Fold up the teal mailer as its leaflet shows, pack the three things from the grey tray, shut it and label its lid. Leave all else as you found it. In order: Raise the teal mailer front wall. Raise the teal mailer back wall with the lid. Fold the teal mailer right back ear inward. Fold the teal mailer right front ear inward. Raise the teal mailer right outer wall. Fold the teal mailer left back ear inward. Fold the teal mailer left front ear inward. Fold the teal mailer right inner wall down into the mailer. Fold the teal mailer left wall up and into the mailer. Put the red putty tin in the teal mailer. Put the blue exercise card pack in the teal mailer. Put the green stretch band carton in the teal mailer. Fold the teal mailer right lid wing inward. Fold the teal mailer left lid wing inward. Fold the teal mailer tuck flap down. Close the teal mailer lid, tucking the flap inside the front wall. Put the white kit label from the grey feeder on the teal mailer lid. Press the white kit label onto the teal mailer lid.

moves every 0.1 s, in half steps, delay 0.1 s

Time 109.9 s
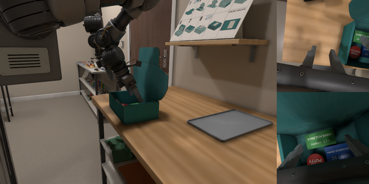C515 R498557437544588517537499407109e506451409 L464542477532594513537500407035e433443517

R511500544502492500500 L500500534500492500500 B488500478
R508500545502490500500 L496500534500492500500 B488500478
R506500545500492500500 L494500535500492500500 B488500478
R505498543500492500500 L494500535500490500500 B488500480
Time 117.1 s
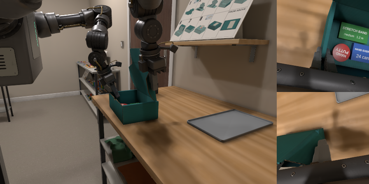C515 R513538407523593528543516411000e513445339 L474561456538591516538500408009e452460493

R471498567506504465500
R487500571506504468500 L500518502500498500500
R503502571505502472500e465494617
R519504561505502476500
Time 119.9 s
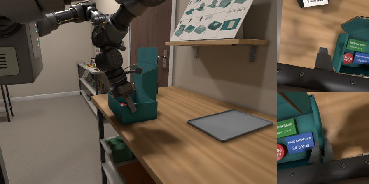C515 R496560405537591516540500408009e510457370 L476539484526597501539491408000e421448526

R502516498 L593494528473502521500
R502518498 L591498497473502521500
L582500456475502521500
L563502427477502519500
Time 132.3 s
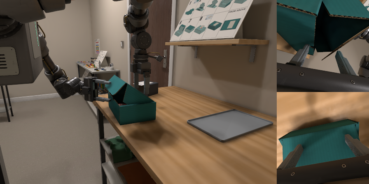C515 R504547435501600500537500407110e505453378 L469548430591506459508400503069e374551513

L512508503486500534500e541474525
R500504498 L511506505486500534492e551466530
R498506498 L509506505488498533500e545466528
R496506498500500498500 L506508503491498527489e537470523
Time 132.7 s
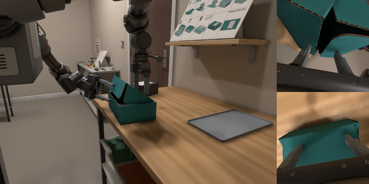C515 R503547435501600501537500407110e505453378 L470549430588520457528405512061e380547517

R496510498 L500512500494500519500e524478515
R494510497 L498516498
R494512497500500498500 L498520498503500494500
R494512497 L498526498508500483500
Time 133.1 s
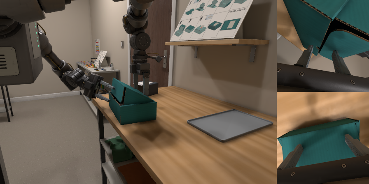C515 R503548434503600501537500407110e506453377 L470552430586527457536408514050e383545519

R496512498 L498528500511500477500
R496510498 L500524500509500477500
L500516500506498485500
hold
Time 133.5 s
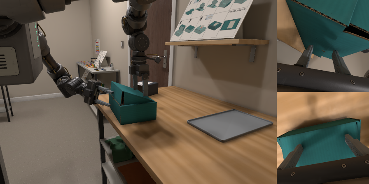C515 R502549434503600501537500407110e506454377 L469557430589517458522403509050e376550515

hold
hold
R500512498 L487488494
R500518498500502500500 L472476497500500500480
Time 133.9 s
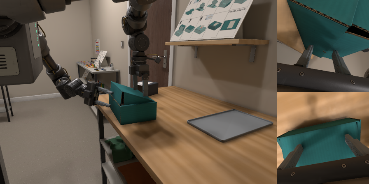C515 R502549434503600501537500407110e506454377 L469557430590516459522403509050e376550514

R500520498 L457468537
R500516500 L453462587
R500496500 L455462619e434382607
R492474497 L462464626
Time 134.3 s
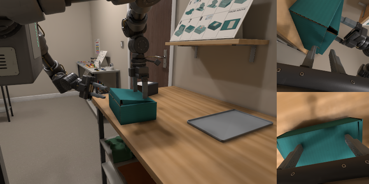C515 R502552434503600501536500407110e506456378 L461550441590517459522403508030e368544521

R464468485 L474468628500492500500
R433478473 L484474629502482498500
R425496471e499488496 L500480631502474496500
R438512476 L518490633502468496500
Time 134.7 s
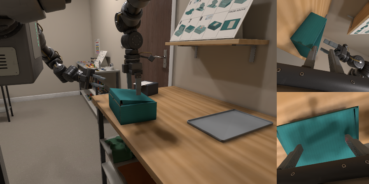C515 R493547430503600502536500407110e506452376 L456544467593517466521403509030e354520537

R464526485 L543502626504464499500
R485532494 L564512617504464499500
R498530498 L586522599504462497500e553538493
R500526500 L601532581504462497500
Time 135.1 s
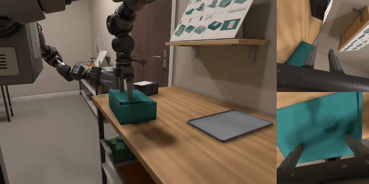C515 R486552428503600501536500407110e506454377 L466545493598515490517402512030e351514539

R500518500 L612540558502468498500
R500512500 L610542540502474498500
R500508500 L574528519502484500500
R500506500 L532514504
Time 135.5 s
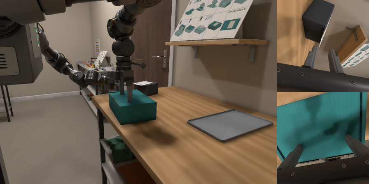C515 R486555428503600501536500407110e506456378 L488552504599513511512402513030e370528533

R500488500
R506468499500500500460
R531450496502500498460
R558442491502500498460
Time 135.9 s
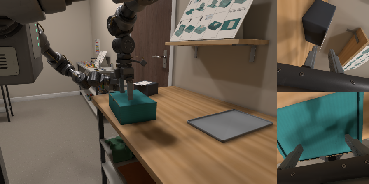C515 R487551428503600501536500407109e506455377 L489553504598514512512402513030e371529533

R574440489500500498460
R576440489500500498460
R578440492500502496463e496456467
R570446491500500496500
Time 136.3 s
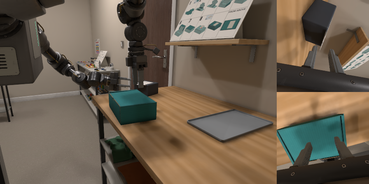C515 R502538426505600502536500407051e507447369 L489553504598514512512402513030e371529533

R545464494
hold
hold
hold
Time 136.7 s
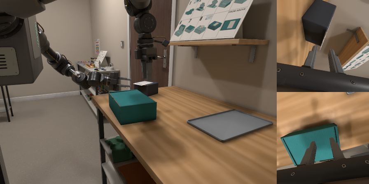C515 R510532425506600502536500407036e506441365 L489553504598514512512402513030e371529533

hold
hold
R500500498
R500500496 L500500496
hold
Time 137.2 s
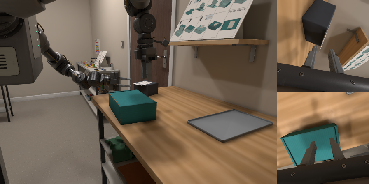C515 R510532425506600502536500407036e506441365 L489553504598514512512402513030e371529533

hold
hold
L534504504
L566508506
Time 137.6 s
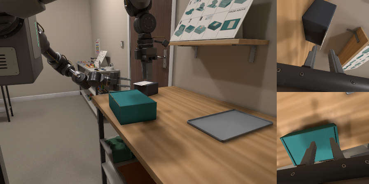C515 R510532424506600502536500407036e506441365 L489553503598514511513402513030e372530533

L566508506e554506491
L542506503500500500470e535500496
L518502502
hold
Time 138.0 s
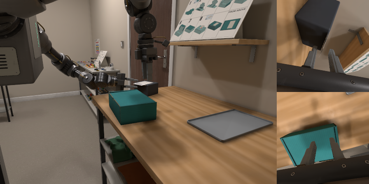C515 R510532424506600502536500407036e506441365 L501554504598513511512402512022e381531531

hold
hold
hold
L498502500
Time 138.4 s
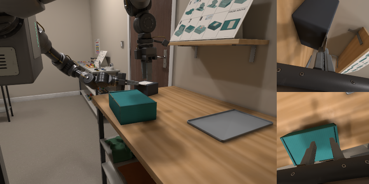C515 R510532424506600502536500407036e506441365 L501554505598513512511401512000e381531531

L494492499
L487474494
L468446480500510500500
L452424464500520500500
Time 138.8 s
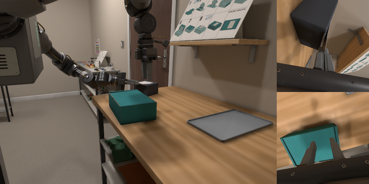C515 R510532424506600502536500407036e506441365 L499551504598514511512402512000e378528533

L442428446500524500500
L438446428500524500500
L442464412500524500500
L452476403500522500500e492504497
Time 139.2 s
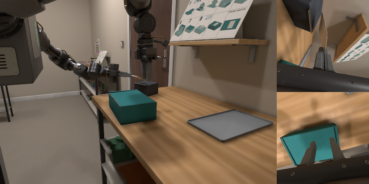C515 R510532424506600502536500407036e506441365 L489538494599514497514402510000e371521538

L461488394498518500500e510524487
L469494391498516500500
L477498390500516500500
L486500389500516500500
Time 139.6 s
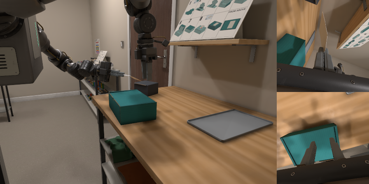C515 R510532424506600502536500407036e506441365 L479535471597514483515402509000e374528533

L496502389500514500500
L504506386500512500500
L512508387500512500500e558574423
L520508392500512500500e560564421
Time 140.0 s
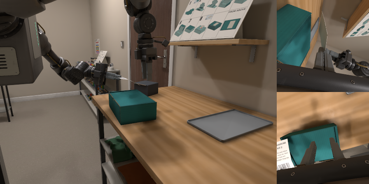C515 R510532424506600502536500407036e506441365 L479536450596514474516402507000e381540524

L526506392500510500500e561556417
L527506401500510500500e557546418
L516504434e537528446
L505502474e515510480
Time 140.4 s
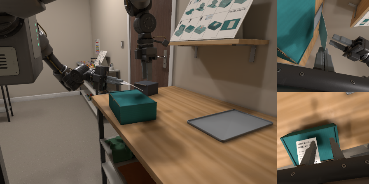C515 R510532424506600502536500407036e506441365 L483537429593514467517402506000e393552507

hold
hold
hold
hold
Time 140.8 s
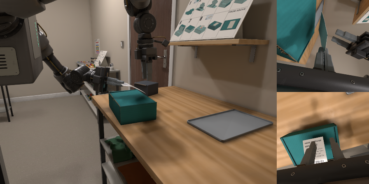C515 R510532424506600502536500407036e506441365 L484537425593514466517402506000e395554504

R486520512 L500524498500498500500
R472540529 L499546496
R467554536 L494552497
R472558531 L492542499
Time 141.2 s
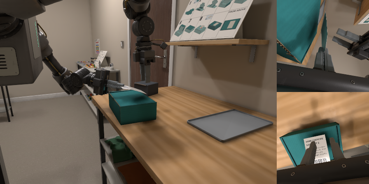C515 R507536427506600502536500407036e506444368 L484542425593514467517402506000e392555503

R477564519 L492534497
R484564512 L494526497
R491554505 L496516498
R498542502 L498506500500500500512
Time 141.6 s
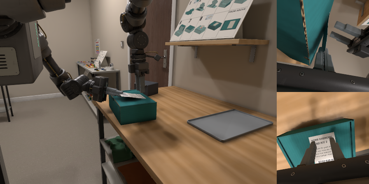C515 R502550432506600502536500407036e507455376 L483550424593514467517402506000e387557502

R498522500
R498508500
hold
L496500501
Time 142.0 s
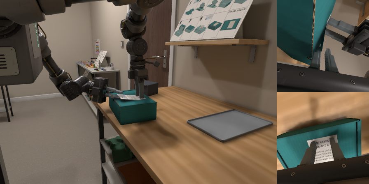C515 R502554432506600502536500407036e507457376 L482550424593514467516402506012e387557502

L470496510
R500504500 L445490521
R500494500 L444474543500508500500e461458572
R496484498 L464462564500518500500e485408621
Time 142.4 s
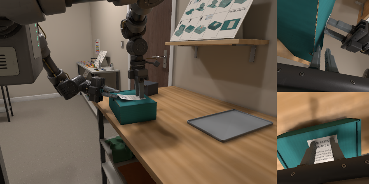C515 R502554432506600502536500407036e507457376 L475548427593514466517402506012e380555508

R477484491 L476462582500520500500e485376639
R458496485 L477472588500518500500
R464510485 L475478590500516500500
R483518492e499508506 L474482592500516500507
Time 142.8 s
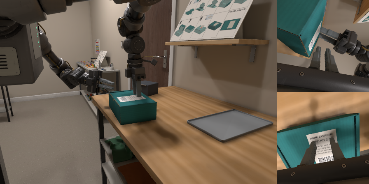C515 R498552430506600502536500407036e507455375 L470542442589514456517402504012e377536528

R496516498 L476488594500514500500
L476490594500512500538
R502494502 L476492594500510500500
R498484500 L479494588500510500500
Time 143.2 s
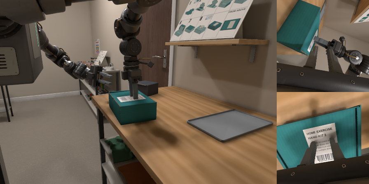C515 R495554429506600502536500407036e507456376 L465539461584514448517402502033e364514541

R477484491 L487496557
R456494482
R464510483
R485520492 L500500498
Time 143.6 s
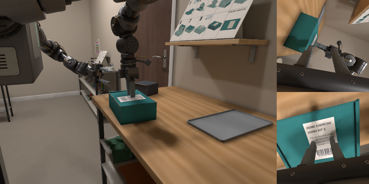C515 R490552427506600502536500407036e507455376 L462538473582513444517402502050e356505543

R498518500500500500500
hold
R500494502
R496484500
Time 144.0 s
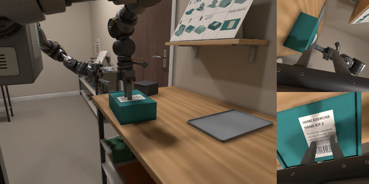C515 R489554427506600502536500407036e507456376 L462538473582514444517402502050e356505543

R475484491
R456494482
R464510485
R485520494
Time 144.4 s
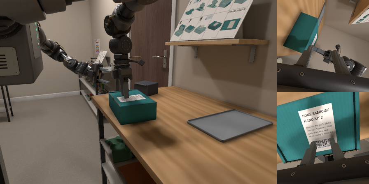C515 R484552425507600503536500407036e506454376 L462539473582514444517402502050e356505543

R498518500
R502508500
hold
hold
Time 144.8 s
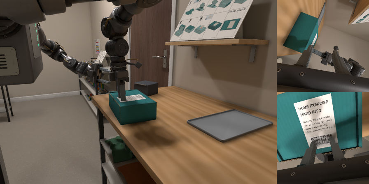C515 R482554425507600502536500407036e506456377 L462538473582513444517402502050e356505543

R511468491500500500524e500468482
R524434483e501442462
R542420471e505436440
R555428461
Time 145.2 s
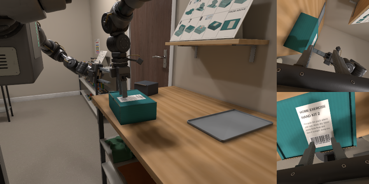C515 R486546422507600502536500407056e507448371 L462539473582513444517402502050e356505543

R568440456
R572452453
R577462449
R579466447
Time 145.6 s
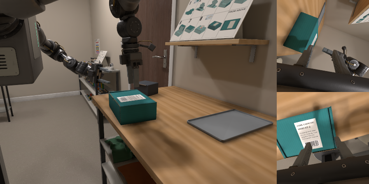C515 R499535413506600503536500407060e509441354 L462539473582514444517402502050e356505543

R579470447
R575476451e503488440
R546486467e498486464
R518494488e500494486
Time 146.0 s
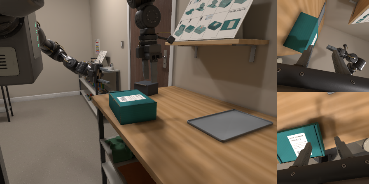C515 R513529404506600503536500407060e510440344 L462538473582514444517402502050e356505543

Re500500498
hold
hold
hold
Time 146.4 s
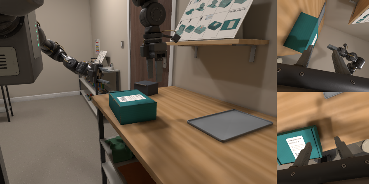C515 R516529402506600503536500407060e510439342 L462539473582513444517402502050e356505543

hold
hold
hold
R500500500
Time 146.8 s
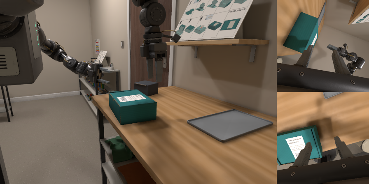C515 R516529402507600503536500407060e510439342 L462538473582514444517402502050e356505543

hold
hold
hold
hold
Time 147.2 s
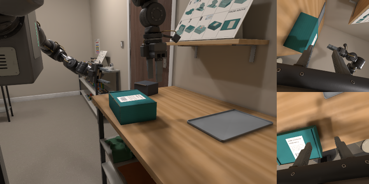C515 R516529402507600502536500407060e510439342 L462538473582514444517402502050e356505543

hold
hold
hold
hold
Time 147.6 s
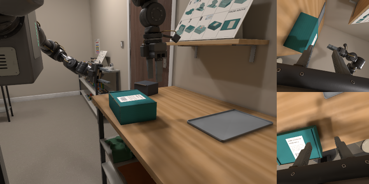C515 R516529402507600502536500407060e510439342 L462539473582514444517402502050e356505543

done
